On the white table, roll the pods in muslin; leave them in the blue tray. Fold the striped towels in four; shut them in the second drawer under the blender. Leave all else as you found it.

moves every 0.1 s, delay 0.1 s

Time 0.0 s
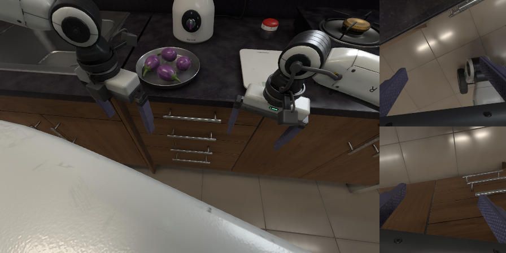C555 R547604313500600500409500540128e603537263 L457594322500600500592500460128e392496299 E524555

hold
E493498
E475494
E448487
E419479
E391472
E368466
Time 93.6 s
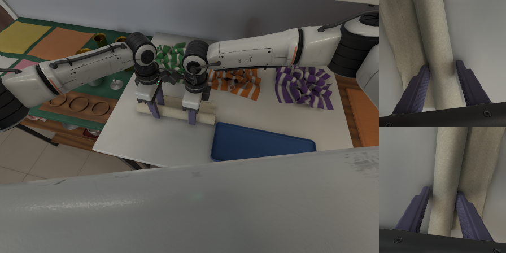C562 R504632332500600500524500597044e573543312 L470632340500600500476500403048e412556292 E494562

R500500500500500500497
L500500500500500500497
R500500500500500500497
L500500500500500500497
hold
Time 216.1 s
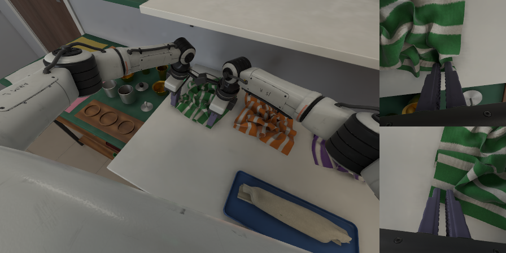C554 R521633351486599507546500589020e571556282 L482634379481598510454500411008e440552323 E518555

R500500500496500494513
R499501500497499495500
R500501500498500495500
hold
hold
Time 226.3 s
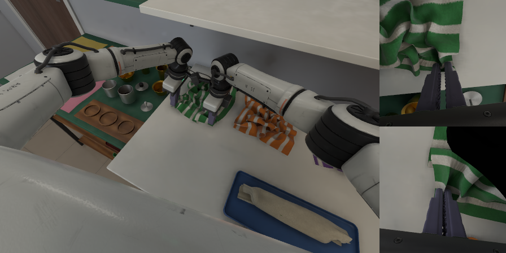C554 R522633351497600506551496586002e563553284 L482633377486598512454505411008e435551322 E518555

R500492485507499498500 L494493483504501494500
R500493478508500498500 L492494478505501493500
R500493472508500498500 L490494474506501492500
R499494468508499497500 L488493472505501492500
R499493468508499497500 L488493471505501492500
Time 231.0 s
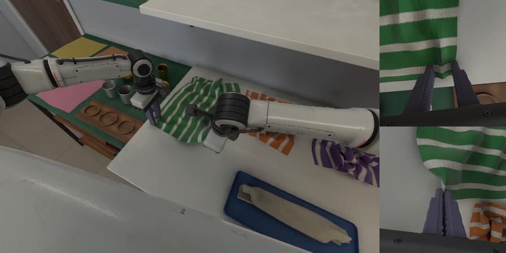C554 R523621325504594534548468582002e590549277 L464635354500600500458500409030e403551313 E518555

hold
L499503499500500500495
hold
hold
hold
L499503499500500501494
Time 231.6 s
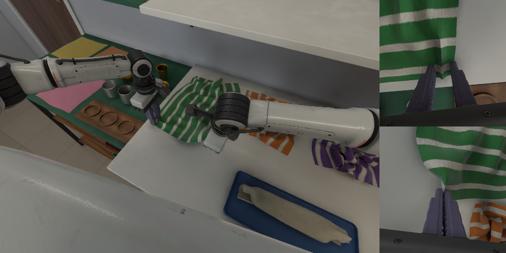C554 R523621325504594534548468582002e590549277 L464635354501600500458501409025e403551313 E518555

hold
L499503499
hold
L499504499499500500495
hold
hold
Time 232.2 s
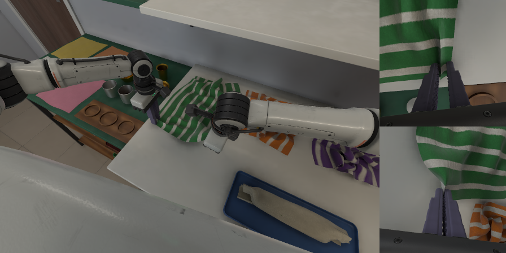C554 R523621325504594534548468582002e590549277 L464635354500600500458500409015e403551313 E518555

L499504498
L498504498500500500495
hold
hold
L499503499
L499504499499500501497
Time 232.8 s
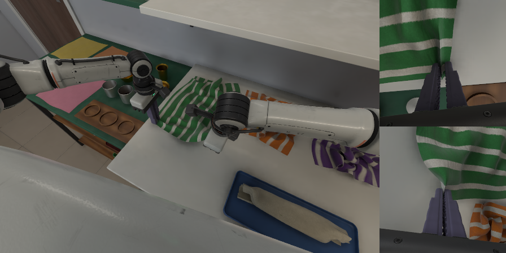C554 R523621325504594534548468582002e590549277 L464635354501600501458501409010e403551313 E518555

hold
L498503498500500500503
hold
L499504499499500500495
L499504499
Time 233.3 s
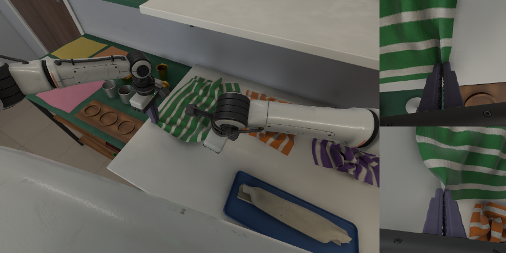C554 R523621325504594534548468582002e590549277 L464635354501600501458501409004e402551313 E518555

hold
L499503499
hold
hold
hold
L499504499
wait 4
R501497498 L499497498502500500500
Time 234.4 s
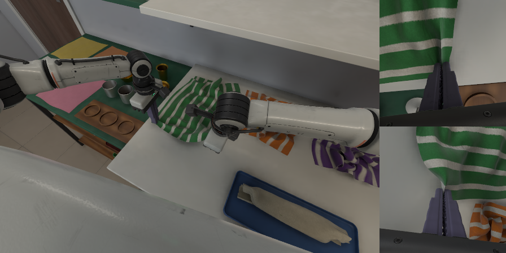C554 R523621325504594534548468582002e590549277 L464635354501600500458500409003e403551313 E518555

R502494496500500499500 L500490496505501498500
R503492494 L501481496508502496500
R504490493500500498500 L501477496509502496500
R504489492 L501475495509502496500
R503490492500500498500 L501474495509501495500
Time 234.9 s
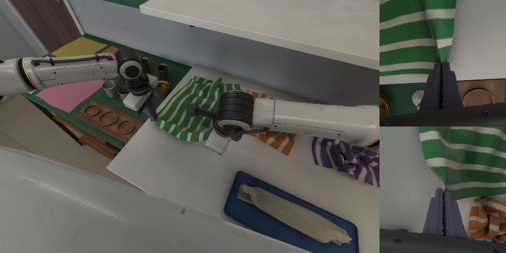C554 R524617322506594535547467582002e592547277 L464626351506599513456514412003e396548309 E518555

R503490492 L501474494509500495500
R503490492500499498500 L501476494509500496500
R503491493 L501480495507500496500
R502493495499500499500 L501484496505500497500
L501491498503500498500
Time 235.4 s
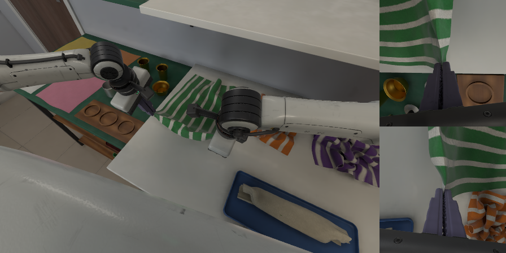C554 R526612317508594535545466582002e593544277 L465613348514595528457532415003e386543302 E518555

hold
hold
R501500500
hold
R500500500
hold
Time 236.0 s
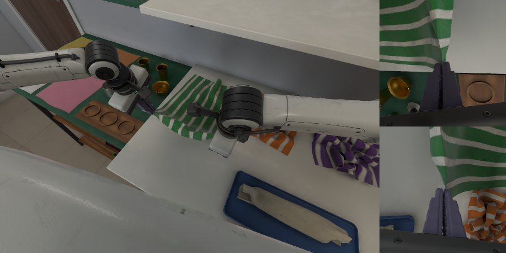C554 R526611317509594534545466582002e593543277 L465612348515594530457534416003e385543300 E518555

hold
B493500500
B479500500
R499499498501500500500 B464500500
B455500500
R500499499 L499498499501500500500 B454500500
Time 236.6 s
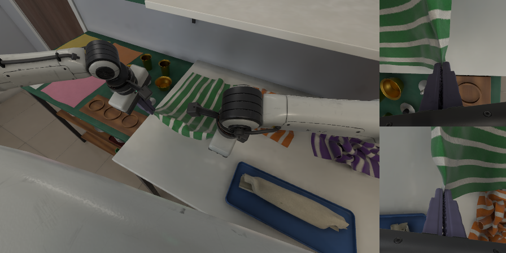C554 R526611317508594534546466582002e594543279 L465612348515594530457533416003e386543303 E518555

B462500499
L500501501 B477500499
hold
hold
hold
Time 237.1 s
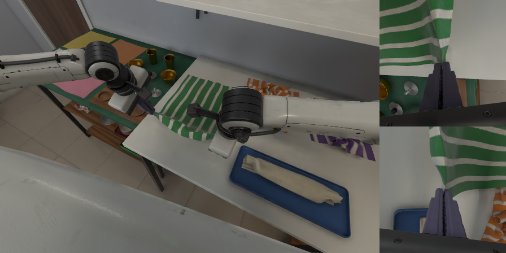C554 R526611317509593534546466582002e593543277 L465612348515594531457534416003e385543300 E518555

hold
hold
hold
hold
hold
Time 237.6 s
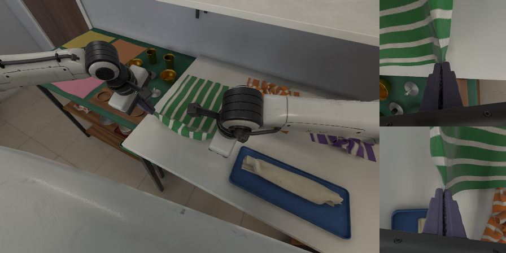C554 R526611317508594534546466582002e593543276 L465612348515594530457534416003e385543300 E518555

R499491497501500500500 L498491498501500499500
R498481495502500500500 L497482496
R497475494502500500500 L496475494501500498500
R496473493502500500500 L496472494502500498500
R496469493503500499500 L495469494502500498500
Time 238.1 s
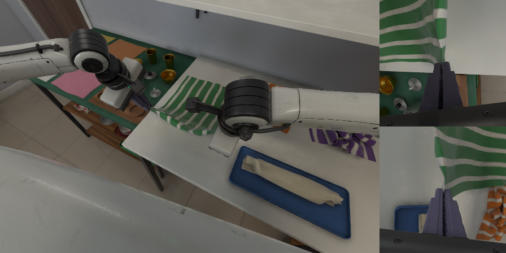C554 R525603315508593537546464581002e594540277 L463603346517593532458536417003e382540298 E518555

R496465493503500499500 L495466494501500497500
R497462493503501500500 L496463494502500497500
R497461494504501500500 L497461495502500497500
R498460496504500500500e497467499 L497459497502500497500
R499459498504500500500e499461496 L498458498502500496500
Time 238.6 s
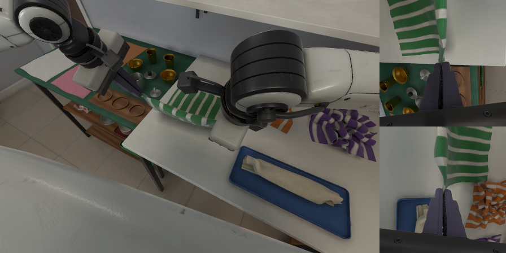C554 R523582311509590543546458578002e592530278 L461582343522591536460542418003e377535292 E518555

R500459499503501500500e500464494 L499459499502500496500
R500460500503501501500e501464491 L500460500502500497500
R500461501503500501500e502469490 L501462501501500498500
R500463500504500501500e501478492 L501464500501500498500
R500467500503501501500e501478491 L500467500501500497500
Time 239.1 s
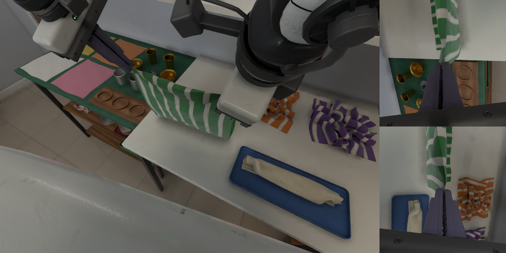C554 R523560311508587549547454575002e592510274 L461560343527588538463546420003e377530292 E518555

R500470501503501501500e501474488 L500469501501500497500
R500474501e501478489 L500474500501500498500
R500479500502500500500 L500479500501499499500
R500488500 L500488501501499499500
hold
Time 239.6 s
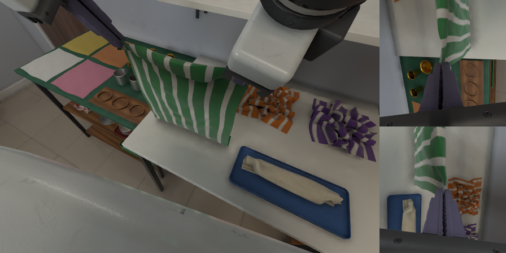C554 R523545311507585553548451573002e592499269 L461545343531586540465549420003e379527295 E518555

hold
hold
hold
hold
L500500500
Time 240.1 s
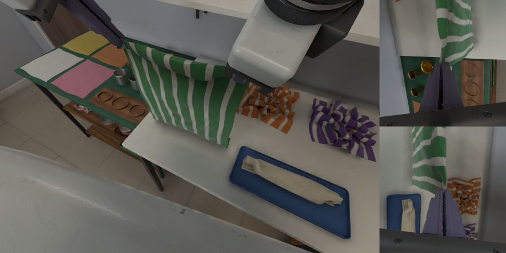C554 R523545311507585553548451573002e592498269 L461545343531586540466550420003e380527295 E518555

R501500500
hold
hold
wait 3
R498496498499500501500 L499496497499500501500
R496492495498499502500 L497492495497501501500
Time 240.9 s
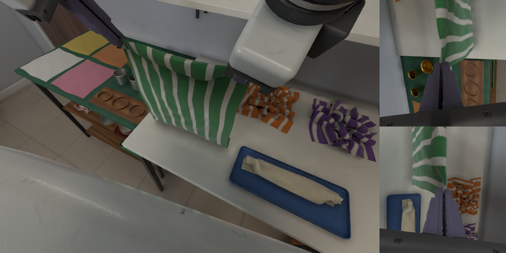C554 R523545311507585553548451573002e593499269 L461545343531586540466550420003e380527295 E518555

R496489493496499502500 L495489493496501502500
R495487492495499502500 L495487492496500502500
R494486491495499503500 L495485491495500502500
R494484490495499503500e499489493 L494485490494501503500
R494484489495498503500e499484489 L493484490494501503500e507489506
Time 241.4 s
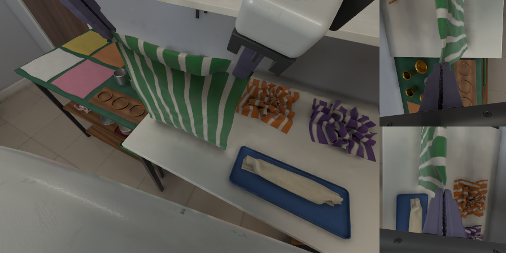C554 R521539307502589546549459577002e592497268 L458539339528590533463542417003e382524298 E518555

R493484489495498503500e499487492 L493484490494501502500e506488504
R494485491495499503500 L494485490494501502500e505488503
R495487492495499503500 L495487492495500503500e505487502
R496489493495499502500 L496489493496500502500e504487500
R496491494496499502500 L496491494497500501500e503491500
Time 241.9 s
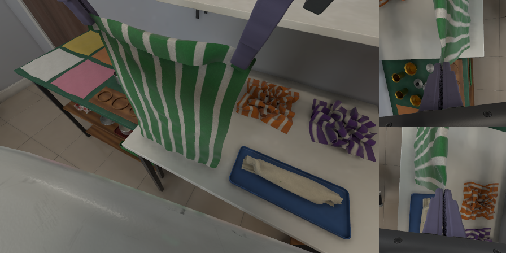C554 R517530301496593537549469582002e591491265 L455530333524594523460531414003e386517300 E518555

R497495496 L497495497498500501500e502496501
Le501498500
hold
hold
hold
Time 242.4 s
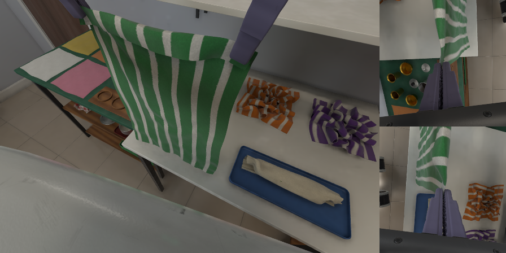C554 R516528300494594534549473583002e590490265 L454528332523595519459527413003e387515300 E518555

hold
hold
hold
hold
hold
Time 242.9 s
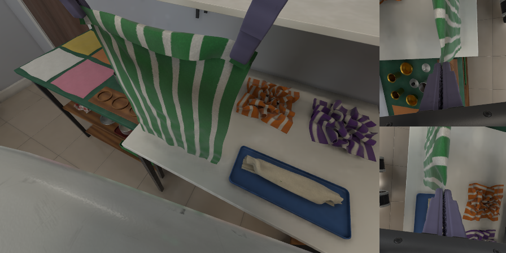C554 R516528300494594534549473583002e590490265 L454528332523595520460528413003e387515300 E518555

hold
hold
hold
hold
hold
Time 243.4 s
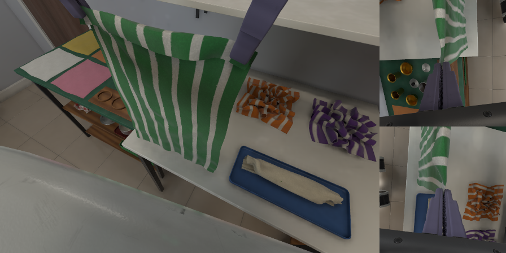C554 R516528300494594534549473583002e590490265 L454528332523595520460528413003e387515300 E518555

hold
hold
hold
hold
hold
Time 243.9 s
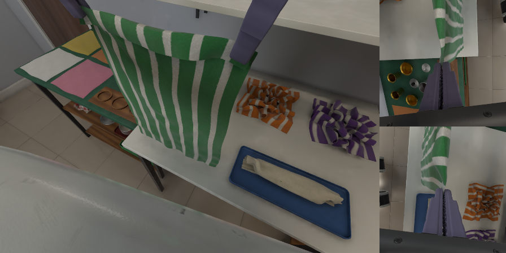C554 R516528300494594534549473583002e590490265 L454528332523595520460528413003e387515300 E518555

hold
hold
hold
hold
hold
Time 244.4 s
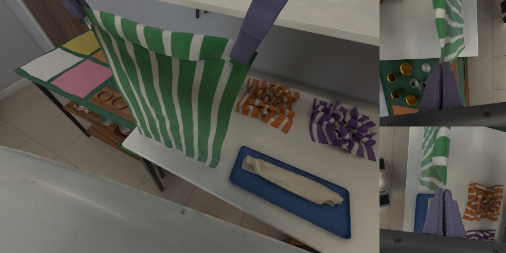C554 R516528300494594534549473583002e590490265 L454528332523595520460528413003e387515300 E518555

hold
hold
hold
hold
hold
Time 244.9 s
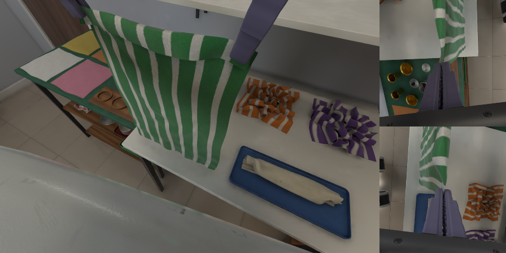C554 R516528300494594534549473583002e590490265 L454528332523595520460528413003e387515300 E518555

hold
hold
hold
hold
hold
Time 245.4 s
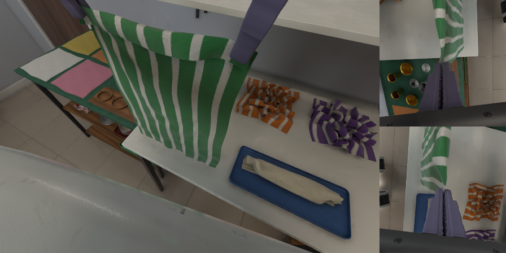C554 R516528300494594534549473583002e590490265 L454528332523595520460528413003e387515300 E518555

hold
hold
hold
hold
hold
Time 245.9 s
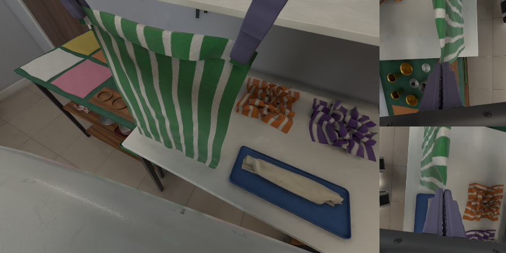C554 R516528300494594534549473583002e590490265 L454528332523595520460528413003e387515300 E518555

hold
hold
R503503506501501499500 L503503505
R506506512 L506506511501500499500e498499498
R508508515502500499500 L507509515502500499500e497499497
R509509516503500499500 L507509516503500498500
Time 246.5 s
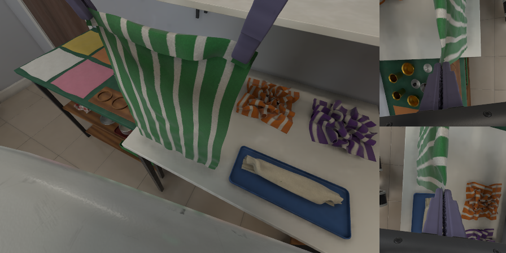C554 R518530303495594535549472582002e590491265 L455530335524595521460529413003e387515300 E518555

R509511517503501498500 L509511517503500498500
R508513518502501498500 L509514518503500499500
R509516518502501498500 L509516518503500499500
R510518519502501497500 L510518519504499499500
R510520519503501496500 L510520519504499500500
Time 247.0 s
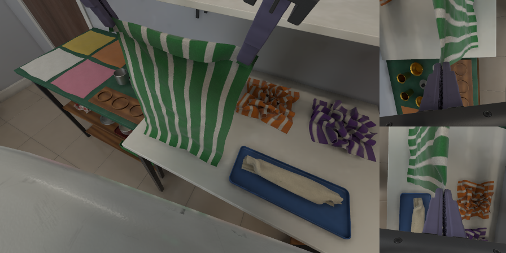C554 R523537313500592539549466580002e593495267 L460537345526593526461534415003e387517301 E518555

R510522520503501496500 L510522520504500500500
R511523521502500497500 L510523521504500499500
R511523521501500497500 L511523521503499499500
R511523521501500497500 L511523521503500500500
R510523521501500497500 L511523521503500500500
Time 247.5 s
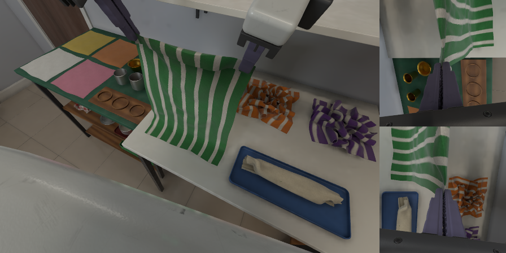C554 R529550325506591542547460579002e594502270 L466550356526591532462540417003e388522304 E518555

R511523521501501497500 L511523520503500500500
R510523520501500497500 L510523520503500500500
R509522519501500497500 L510522520503499500500
R509521518501500497500 L509521519
R509520517501500498500 L508520517502500500500
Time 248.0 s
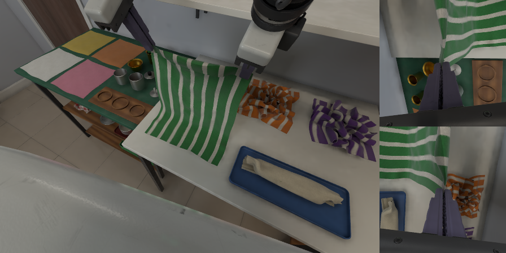C554 R535563336512590543545457578002e594508273 L472563368525590536462543418003e392526308 E518555

R509519516501500498500 L508519516503500500500
R507518514501500498500 L508517514503500500500
R507516513501500498500 L507516513502500500500
R506513512501500498500 L506514511
R505512509 L505512510502500500500
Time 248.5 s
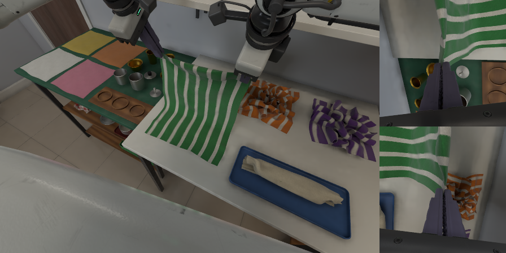C554 R539573344515588544543454578002e593514275 L476573376525589539461546420003e397530311 E518555

R502507505501500499500 L503507505
hold
hold
hold
hold
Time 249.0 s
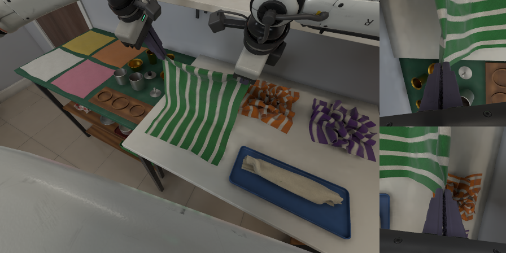C554 R540575346516588545543453577002e592516276 L477576378525588541461547421003e398531312 E518555

hold
hold
hold
hold
hold
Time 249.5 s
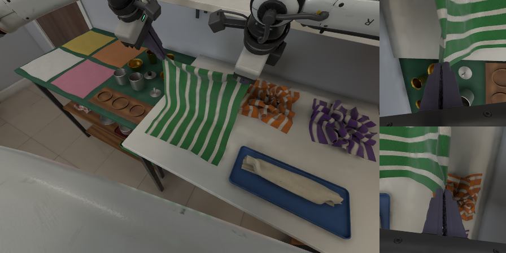C554 R540575346516588545543453577002e592516276 L477576378525588540461547421003e398531312 E518555

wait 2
L500500501
hold
R503505504 L502505504
R506512509500500499500 L505512509
R507517511 L506517512
R506519511 L506519512501499500500
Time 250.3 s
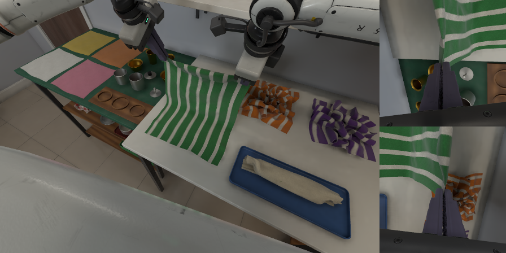C554 R542579349517588544542453577002e592517276 L479579381525588540461547421003e399532313 E518555

R505520507 L504520508
R503522503500500499500 L502521504
R499523498498500500500 L499522498499500501500e500503500
R495524492496500501500 L496523491497500503500
R494524486495500501500 L493523486496500503500
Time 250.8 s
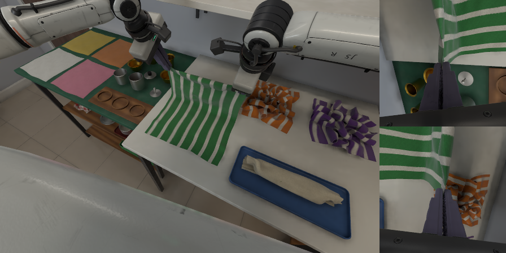C554 R543591350517589542542454578002e592523278 L480591382523589540461546420003e402535314 E518555

R492523483494500502500 L491524484495501503500
R490523482494500502500e499507501 L491524482494501504500
R490523482493500502500 L491523481493500504500
R491522481492499502500 L490522481493500504500
R490522480492499502500 L489522480494500504500
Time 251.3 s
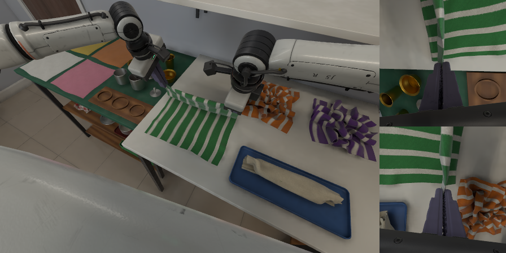C554 R538604341514594531544466583002e591528279 L475604373517594530458534416003e400538313 E518555

R489521480493500502500 L490521479494500505500
R489520479493500503500 L490521479493500505500
R490520480492500503500 L490520480493500504500
R491520481492500503500 L490519481493500504500
R491518481493500503500 L490518481493500504500
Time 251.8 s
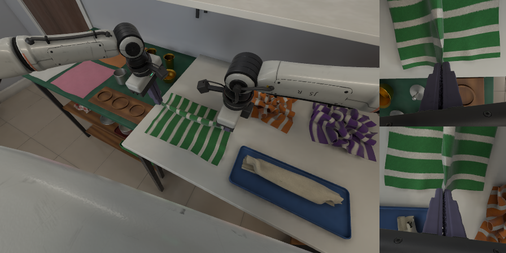C554 R532616330509598518545480587002e589535280 L469616362509598518456520413003e398541312 E518555

R491517481494500504500 L491517482493500503500
R492517483494500504500 L492517484493500503500
R493517486494500503500 L492516486494500503500
R494516489494500502500 L494515488495500503500e502501501
R495515490495500502500 L495516490495500503500
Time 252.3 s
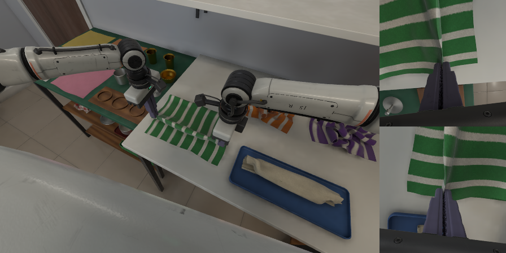C554 R528625320503600506545493589002e589541279 L464625353503600506455507411003e398544311 E518555

R496514493496500502500 L497515493496500502500
R497514494497500502500 L497514494497500502500
R498509496498500502500 L498509496498500501500
hold
R500500500
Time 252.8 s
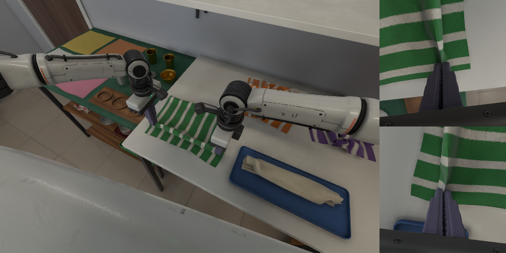C554 R526632317500600500546500589002e588546279 L463632349500600500455500411003e400546312 E518555

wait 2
R499502499 L500502500
R498504498 L500504499
R498505498 L499506499
R498505498500500499510 L499505499500500500510
R499503497500500499506 L499503498500500500506
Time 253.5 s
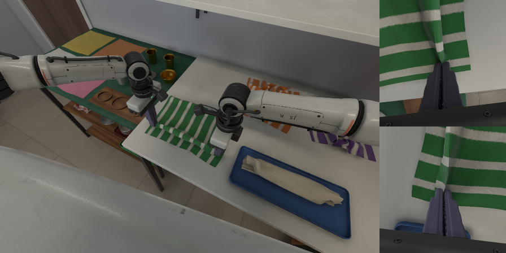C554 R525633317500600500546500589002e588547279 L463634349500600500455500411003e400547312 E518555

R499501497500500500510 L498501497500500500510
R499501497 L498501497
R499501496500500500516 L498501497500500500512
R499501496 L498501497
R498501497499500500507 L498501497500500500518
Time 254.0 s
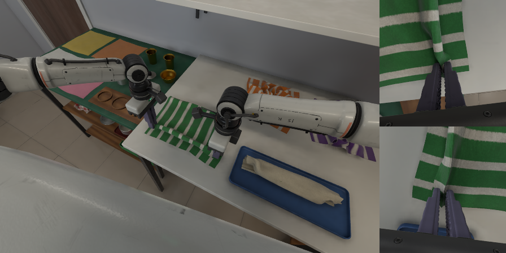C554 R525634315500600500546500589018e588548279 L462634348500600500455500411007e399547311 E518555

R498501497 L499501497
R498501496500500500506 L499501496499500500507
R498501496 L498501496
R499500497500500500507 L498501497500500500506
R499501497 L498501497
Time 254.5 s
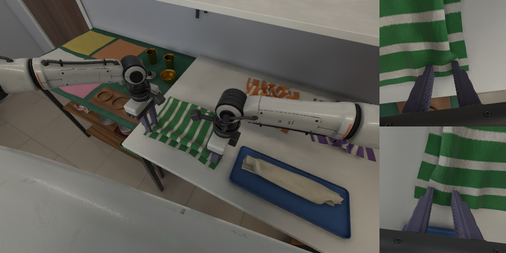C554 R524634313500600500546500589031e587548279 L461634346500600500455500411032e398547311 E518555

R499501497500500500506 L498501497500500500506
R498500497 L498501497
R498501497 L498501497
hold
R500500499 L500500499
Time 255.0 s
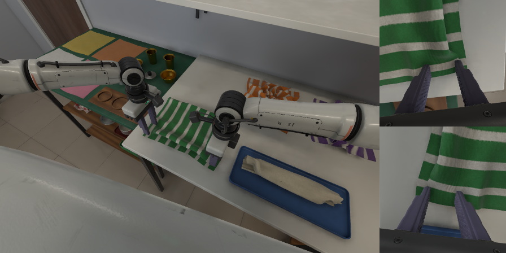C554 R523634311500600500546500589044e588548279 L460634344500600500455500411043e396547310 E518555

R500496500 L500496499
R500492500 L500492500
R500488500 L500488501
R500487501 L500487500
R500488501 L500488500
